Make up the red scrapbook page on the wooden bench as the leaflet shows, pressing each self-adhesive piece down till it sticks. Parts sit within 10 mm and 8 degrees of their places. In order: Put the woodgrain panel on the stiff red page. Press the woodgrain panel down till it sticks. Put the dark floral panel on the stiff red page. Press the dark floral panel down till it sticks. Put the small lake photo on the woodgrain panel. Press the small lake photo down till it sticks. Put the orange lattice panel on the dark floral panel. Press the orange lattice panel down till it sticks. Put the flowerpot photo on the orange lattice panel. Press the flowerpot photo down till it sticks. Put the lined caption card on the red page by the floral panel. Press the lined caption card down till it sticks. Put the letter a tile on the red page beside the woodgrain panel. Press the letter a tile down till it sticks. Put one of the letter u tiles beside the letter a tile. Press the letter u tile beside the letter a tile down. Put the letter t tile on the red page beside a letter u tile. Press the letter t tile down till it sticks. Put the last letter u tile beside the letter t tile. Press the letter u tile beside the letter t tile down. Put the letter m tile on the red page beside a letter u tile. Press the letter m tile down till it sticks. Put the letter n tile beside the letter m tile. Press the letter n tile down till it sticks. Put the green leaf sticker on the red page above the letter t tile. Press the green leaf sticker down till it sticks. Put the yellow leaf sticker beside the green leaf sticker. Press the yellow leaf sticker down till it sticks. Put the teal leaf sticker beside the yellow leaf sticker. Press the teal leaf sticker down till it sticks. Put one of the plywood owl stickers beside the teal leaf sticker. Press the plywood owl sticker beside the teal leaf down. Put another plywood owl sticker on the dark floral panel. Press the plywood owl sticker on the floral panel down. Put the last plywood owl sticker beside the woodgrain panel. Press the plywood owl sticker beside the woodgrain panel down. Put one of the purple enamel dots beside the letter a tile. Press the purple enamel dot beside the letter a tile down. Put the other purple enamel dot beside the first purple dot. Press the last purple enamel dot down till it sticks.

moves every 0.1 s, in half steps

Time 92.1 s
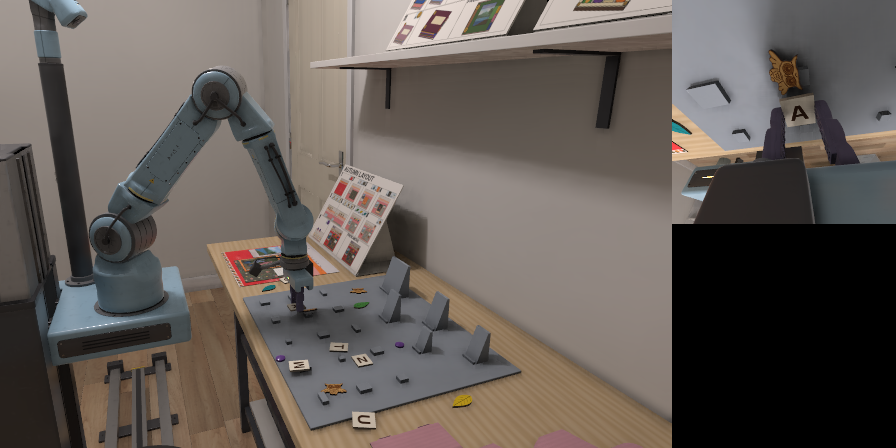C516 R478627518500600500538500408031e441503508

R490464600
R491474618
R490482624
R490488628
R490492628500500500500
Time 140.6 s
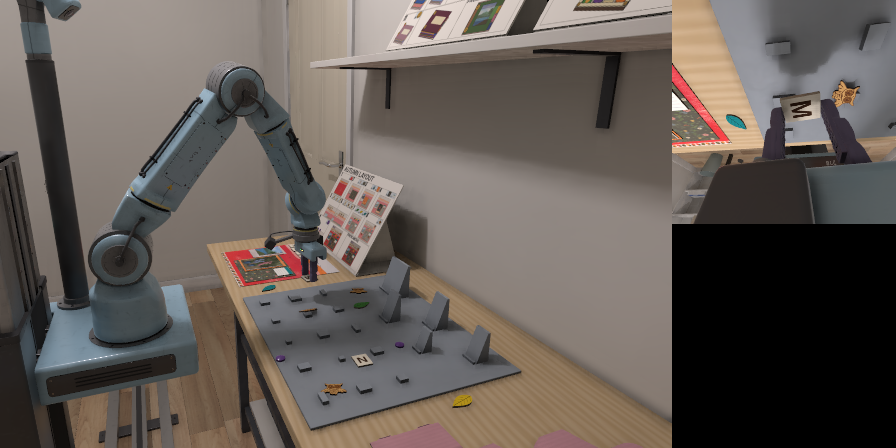C516 R483620544500600500554500416037e450503507

R493504590502432500500
R495504592502432500500
R495506594500430500500
R493508596500430500500
R492508600502432500500
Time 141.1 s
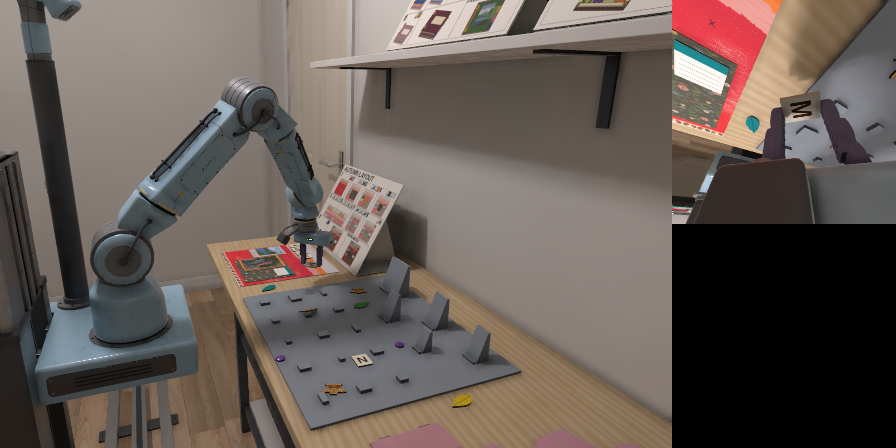C516 R481621569500600500594500467037e456512518

R494508606502432500500
R491510610500432500500
R492512606500438498500e516558557
R492514600500446498500
R495514586502460500500
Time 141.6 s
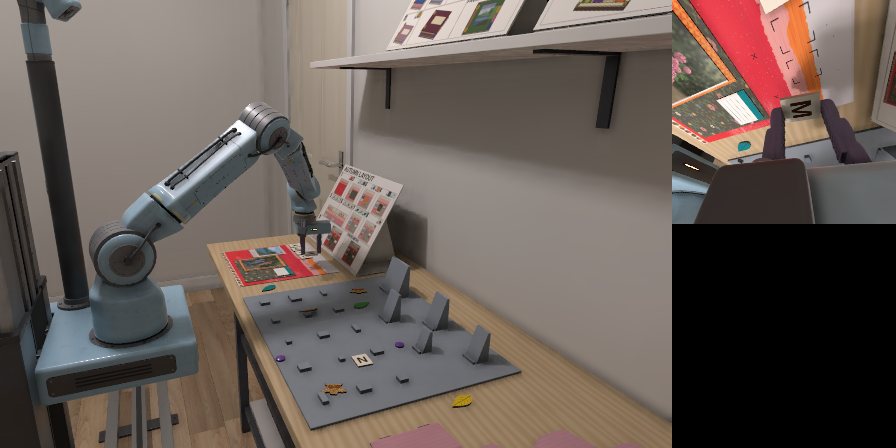C516 R478624597500600500597500526037e460526533

R495512570502474500500
R498512546500488500500
R498512526500496500500
R499508510
R500502504
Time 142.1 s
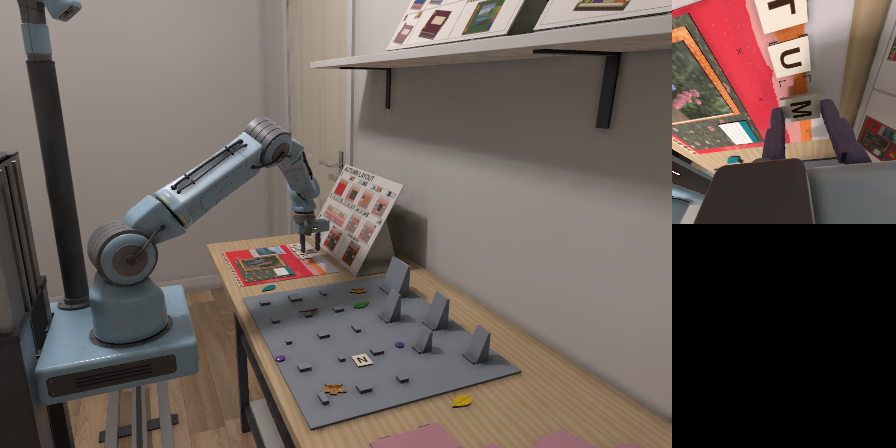C516 R477627609500600500592500538037e460534541

hold
hold
R498510500
R498520502500502500500
R498530502
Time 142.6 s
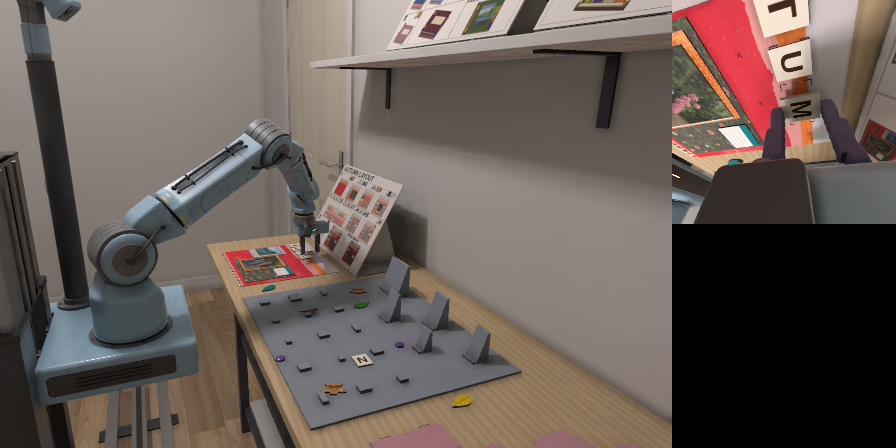C516 R477630609500600500593500537037e460535542

R498534502
R498528502
R498518502500500500510
R500508500500500500507
hold
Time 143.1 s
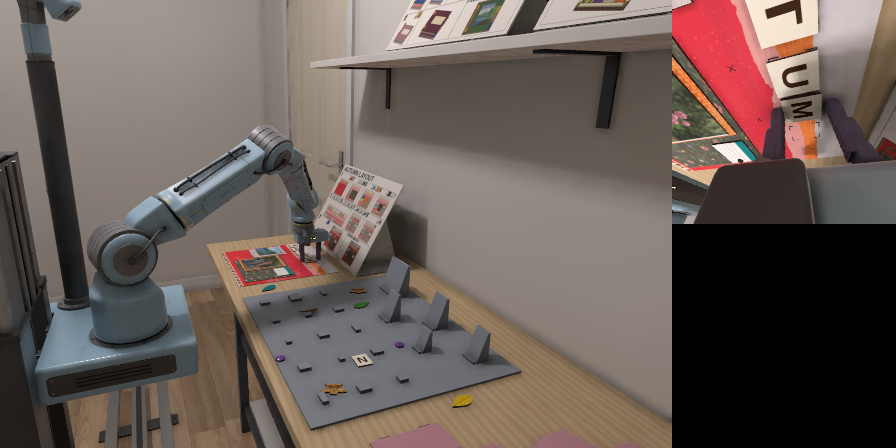C516 R477636610500600500593500537044e461539543

hold
hold
hold
R498500500
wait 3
R498492498
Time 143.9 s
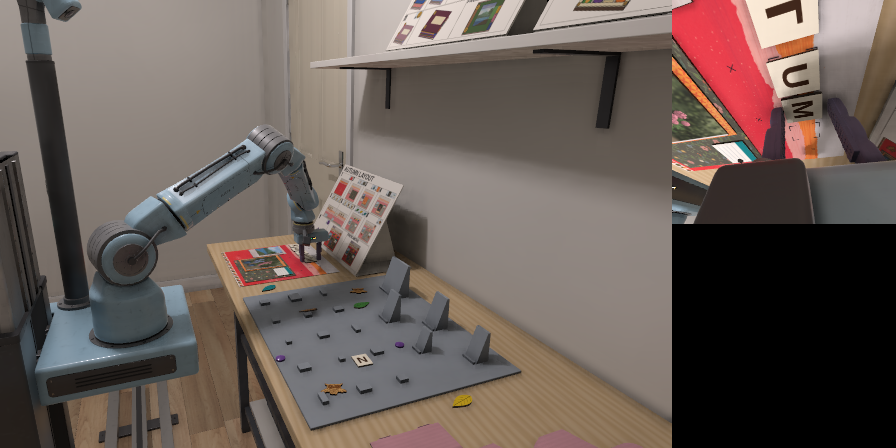C516 R477636609500600500593500537044e461538543

R500486500500500500460
R508488503500500500460
R517494507500500500460
R519498508
R517502507
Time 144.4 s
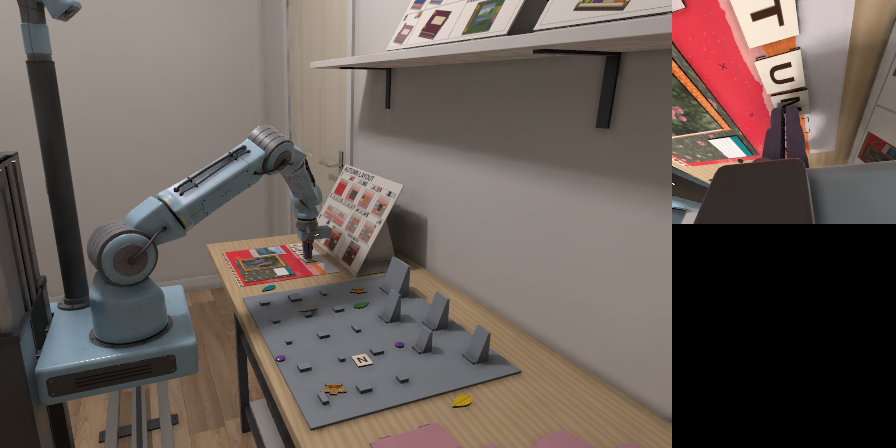C516 R480633611500600500593500537000e461539543

R512508505
R504512502
R500512502
R500510500
hold
hold
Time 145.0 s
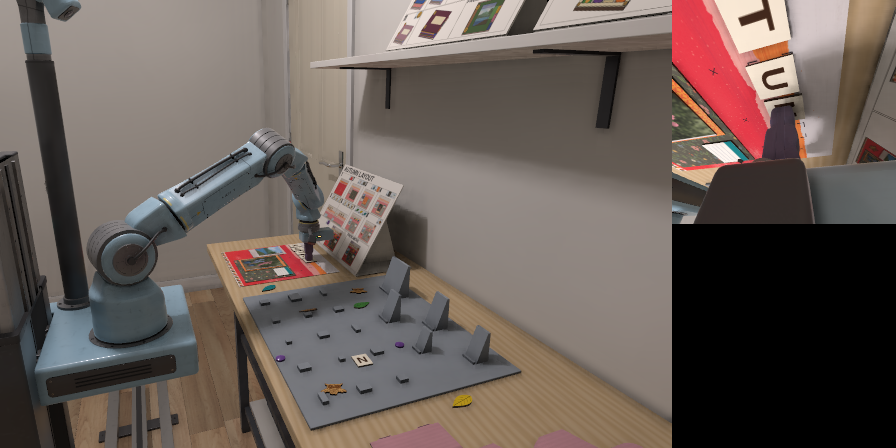C516 R481635611500600501593500537000e462541544

R500498500500500500504
R500486498500500500510
R503466490
R506452476500502500500
R514452447500510500500
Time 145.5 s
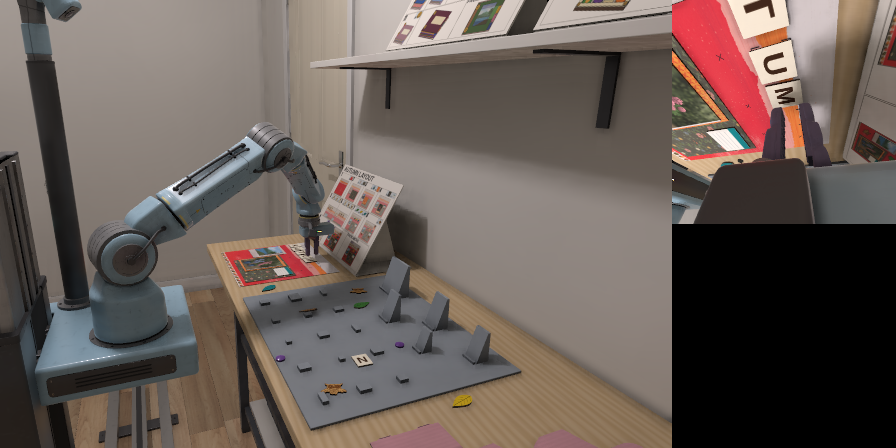C516 R481629609500600501593500537016e461536541

R520460419500520500504
R524470396500528500500e510442423
R525478384498534500507e509444416
R528484376498538502500
R528488378500542502509
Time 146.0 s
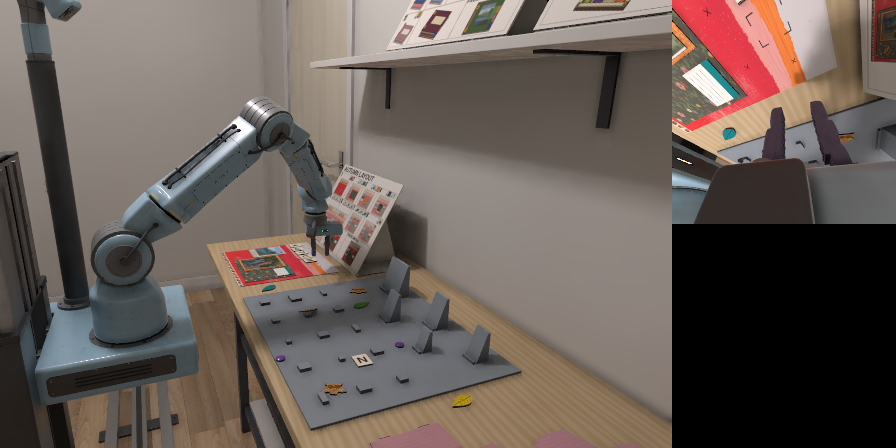C516 R488621581500600500599500510027e463520521

R528494378500544500500
R530496376500546500510
R528498378500546500500
R530500376500548500506
R528500378500548500500
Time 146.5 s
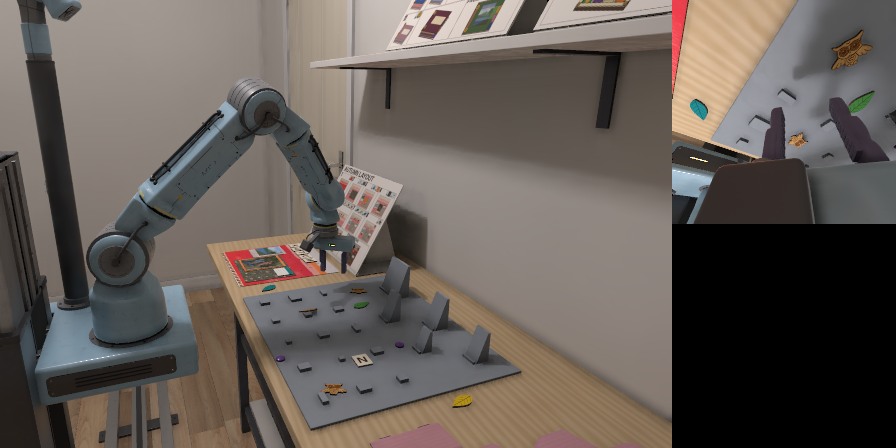C516 R496620547500600501594500467048e461510502

R528502378498548502500
R528504376498548502500
R528506378500548500500
R528508378500546500500
R527510380500544500500
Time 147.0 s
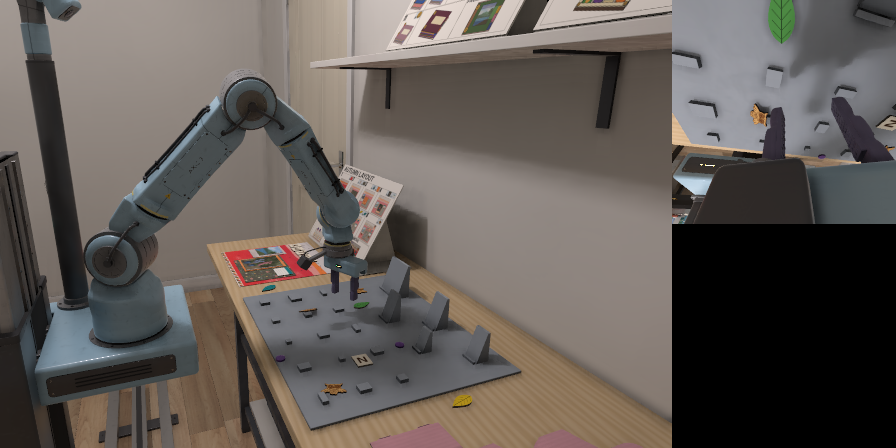C516 R504621514500600501570501429048e460507485

R529510380498542500500e505506436
R529510380498540500500e507510436
R527514384500536500500e507512442
R525516392500530500500
R521516407500522500500
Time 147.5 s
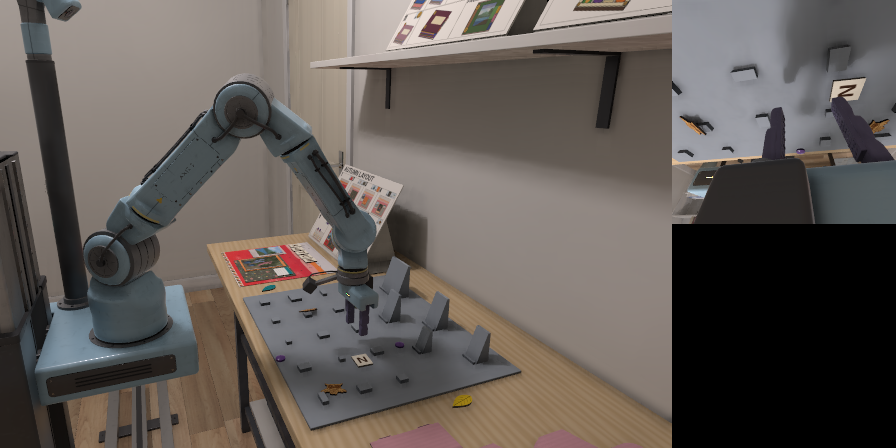C516 R512625482500600500541500409048e461510469

R518516425500516500500
R512514453
R506512474
R503508488
hold
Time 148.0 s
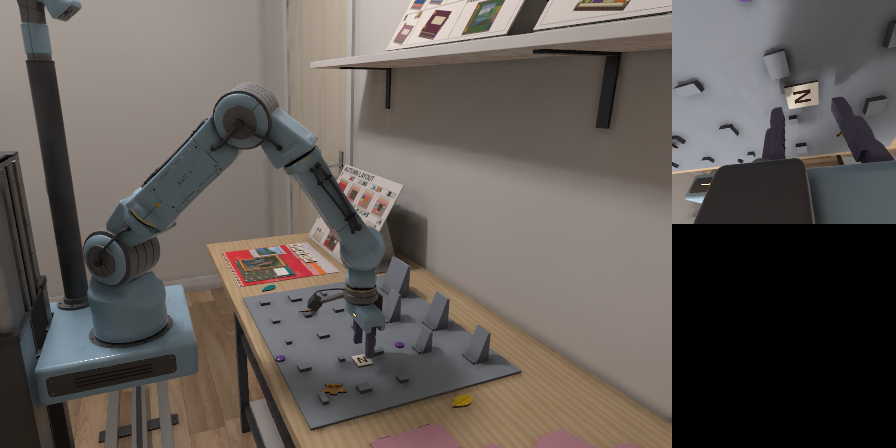C516 R515628470500600501534501406048e463514463

hold
hold
R498506502
R498514502
R498524502
R498528502
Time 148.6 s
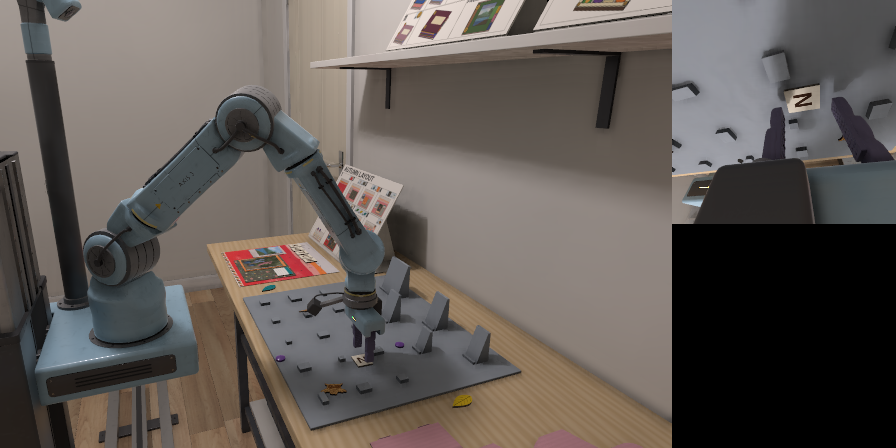C516 R514631470500600500535500406048e465515463

R500522502
R500514500500502500479
R502508498
R502504496
R502500496
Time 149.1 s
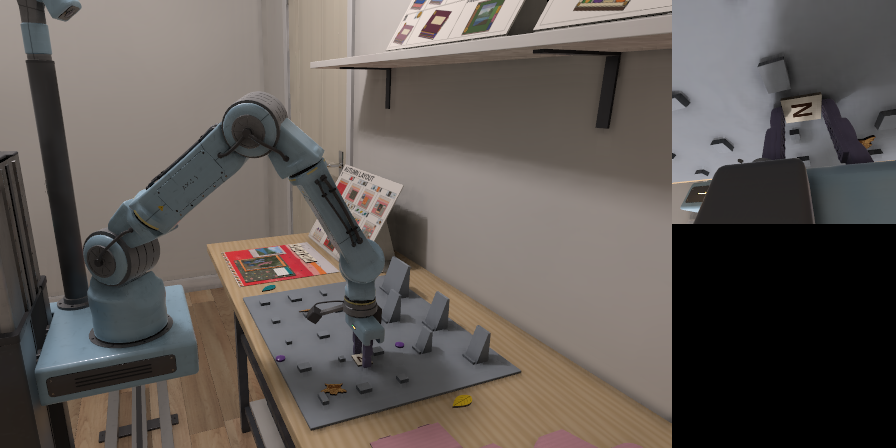C516 R515635470500600500534500406038e467517463

R500500496
hold
hold
hold
R500490500
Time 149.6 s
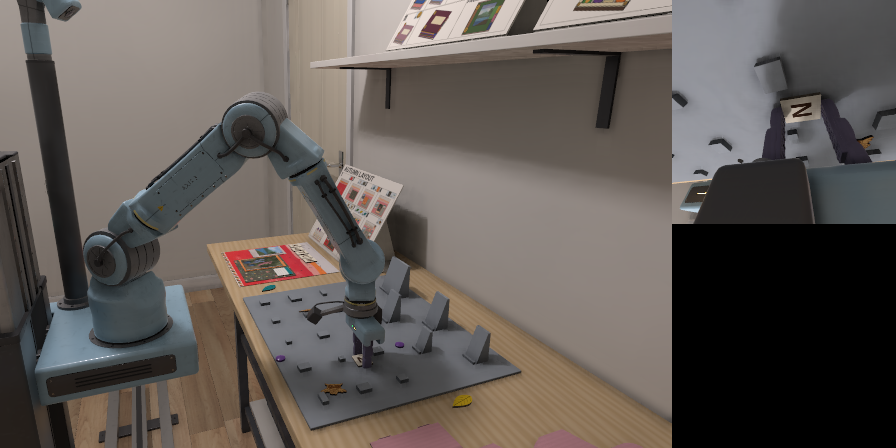C516 R515635469500600500534500406037e467517463

R500476502
R495462516500498500500
R491454535500494500500
R485456565500484500500
R477464590500474500500
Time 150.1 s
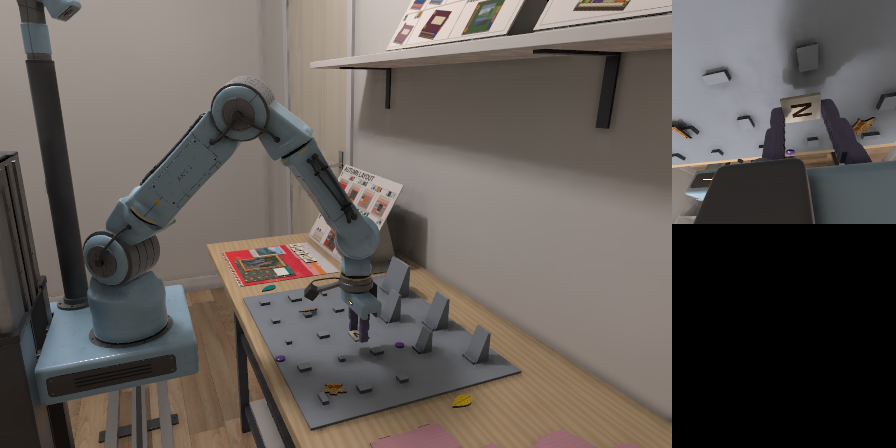C516 R512624479500600500542500409037e461511467

R471474610500466500500
R471480618500460500500
R471488620500456500500
R468492622500454500500e498496550
R468494622500452500500
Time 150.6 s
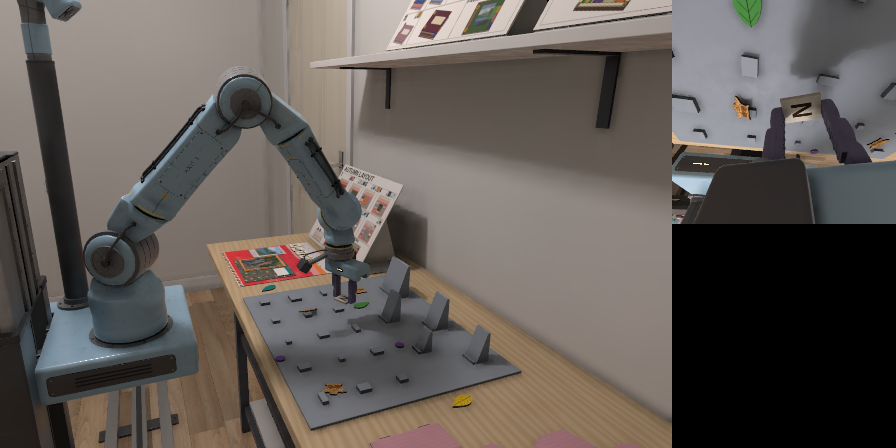C516 R503620512500600500574500433037e459506482

R471496620500450502500
R470500622500448500500
R470502624500448500500
R468504624502448500500
R470506622502448500500
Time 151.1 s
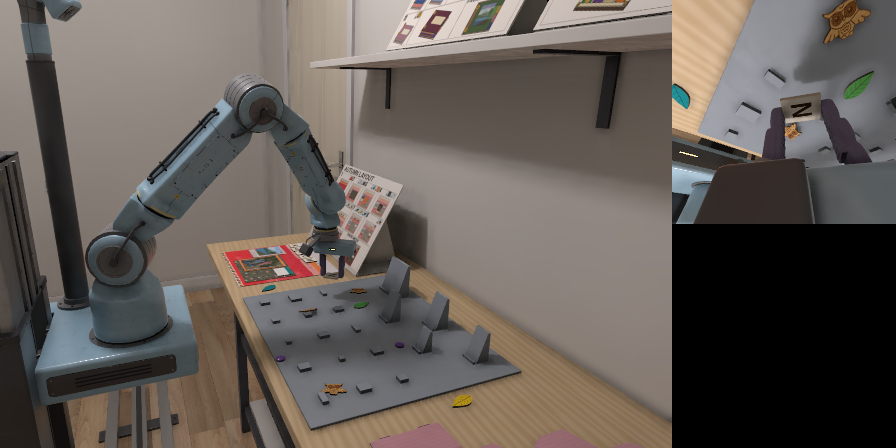C516 R495620546500600500597500476037e460509498

R470506622500450500500
R468508624500452500500
R468510622500454500500
R471510620500456500500
R471514618500460500500
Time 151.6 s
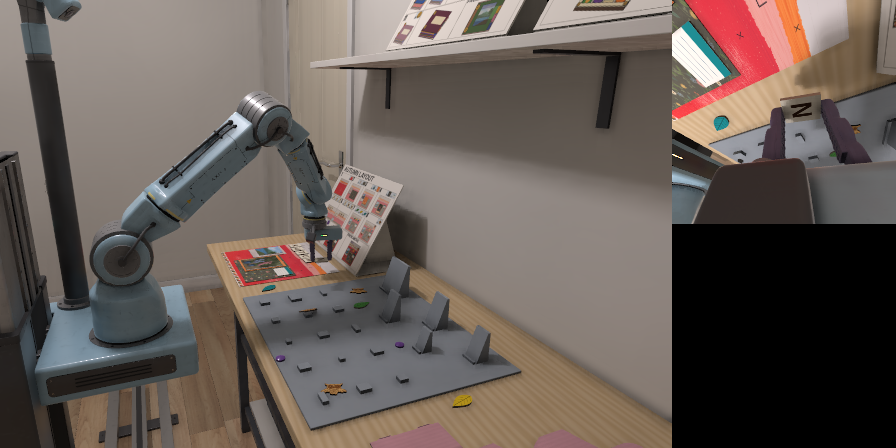C516 R486623579500600500598500520037e462518518

R474516608502466500500e505548567
R477516592502474500500e504544556
R482516571500484500500e500536548
R488514547500492500500
R494512528
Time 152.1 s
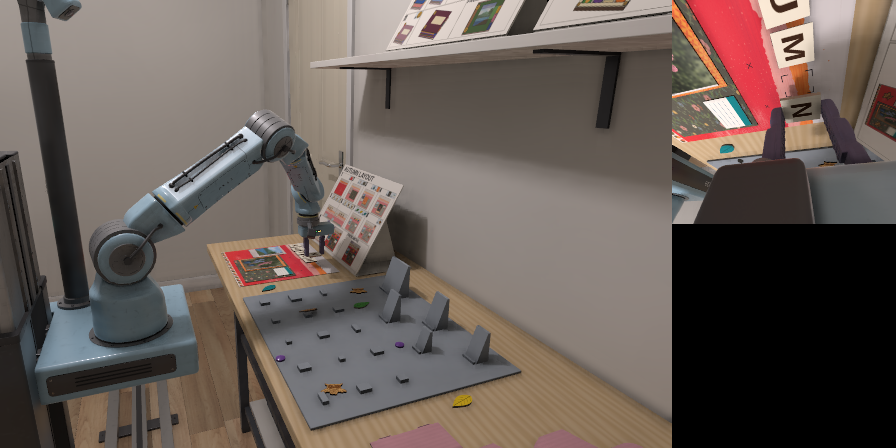C516 R481627599499600500593501537037e463529533

R497508512
hold
hold
hold
R500508502500498500500
R502520502500496500500
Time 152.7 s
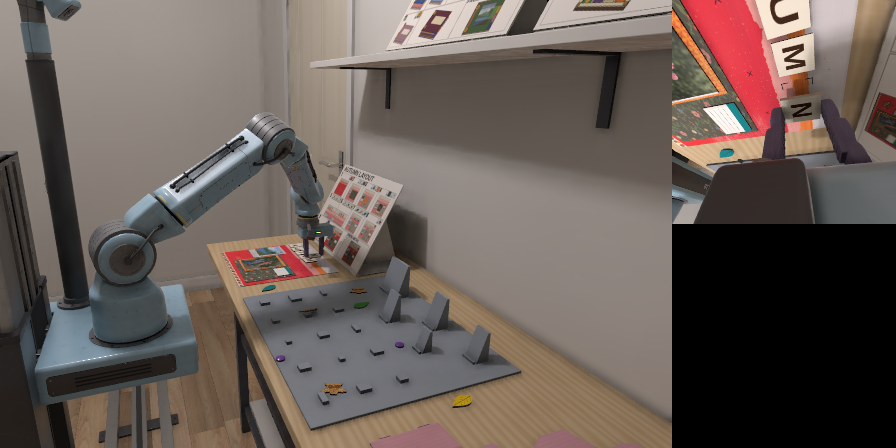C516 R481629600500600500593500538037e463531535

R504530504500496500500
R504534504500496500500
R502528502
R500520500500500498510
R500508500500500498507
